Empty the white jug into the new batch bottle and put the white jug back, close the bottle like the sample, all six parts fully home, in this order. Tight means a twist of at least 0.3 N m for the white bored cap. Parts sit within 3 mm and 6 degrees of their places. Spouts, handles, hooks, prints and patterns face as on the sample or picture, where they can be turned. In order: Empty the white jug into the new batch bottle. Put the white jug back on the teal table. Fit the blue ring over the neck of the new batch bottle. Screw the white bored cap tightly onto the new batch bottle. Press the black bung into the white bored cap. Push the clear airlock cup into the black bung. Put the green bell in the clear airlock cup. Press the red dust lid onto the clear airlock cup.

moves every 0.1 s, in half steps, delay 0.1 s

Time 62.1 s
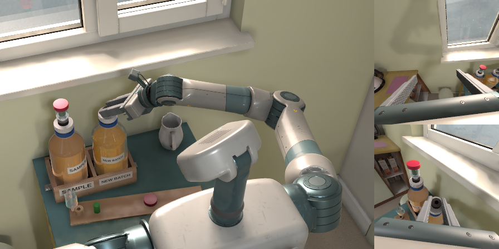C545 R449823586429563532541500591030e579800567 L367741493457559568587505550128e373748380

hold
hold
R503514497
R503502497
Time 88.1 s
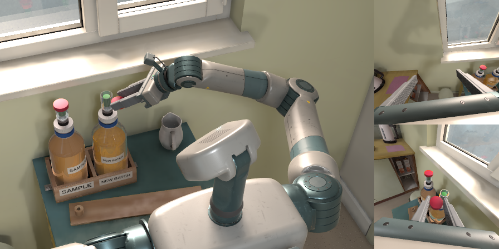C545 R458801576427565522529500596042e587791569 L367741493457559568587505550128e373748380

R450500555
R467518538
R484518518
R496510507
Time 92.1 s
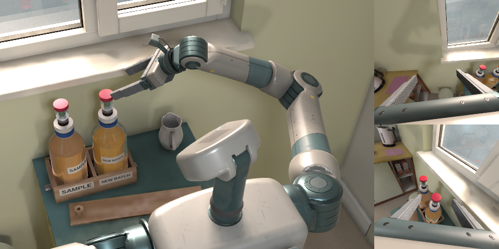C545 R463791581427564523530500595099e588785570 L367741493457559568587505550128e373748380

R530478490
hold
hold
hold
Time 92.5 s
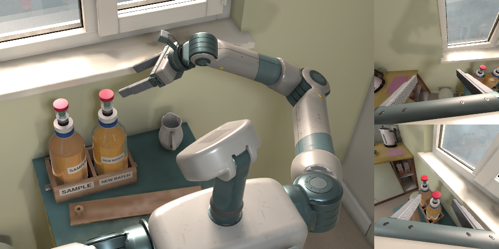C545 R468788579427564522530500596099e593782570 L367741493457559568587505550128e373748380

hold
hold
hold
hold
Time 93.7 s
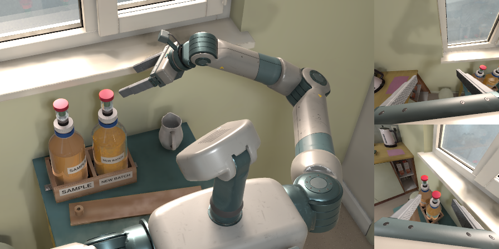C545 R468788579427564522530500596099e593782570 L367741493457559568587505550128e373748380

hold
hold
hold
hold
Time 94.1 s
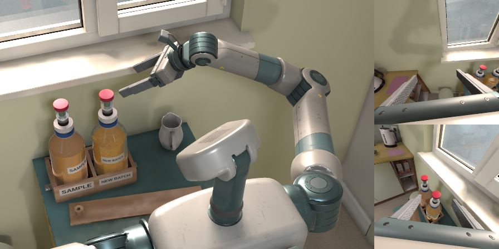C545 R468788579427564522530500596099e593782570 L367741493457559568587505550128e373748380

done
